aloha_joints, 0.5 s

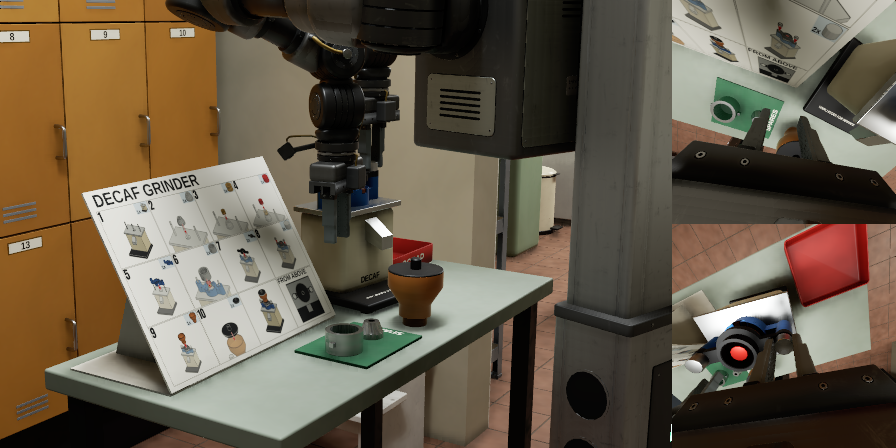R joints 112 8 -127 96 -55 18 -12, 534 -108 239, 0 0 -100, 15 -99 0, 24. L joints 96 9 -116 119 -65 -7 -138, 396 89 155, 0 -1 -100, 43 -90 0, 39. Torso joints 791. Base. Camera -814 1095 510, 75 -62 -21, -64 -77 0
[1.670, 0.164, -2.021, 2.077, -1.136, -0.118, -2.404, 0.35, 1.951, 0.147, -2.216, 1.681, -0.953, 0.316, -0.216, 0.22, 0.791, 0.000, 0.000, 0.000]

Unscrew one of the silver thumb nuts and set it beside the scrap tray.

[1.666, 0.181, -2.035, 2.061, -1.132, -0.125, -2.472, 0.35, 1.959, 0.138, -2.234, 1.677, -0.934, 0.326, -1.454, 0.14, 0.791, 0.000, 0.000, 0.000]
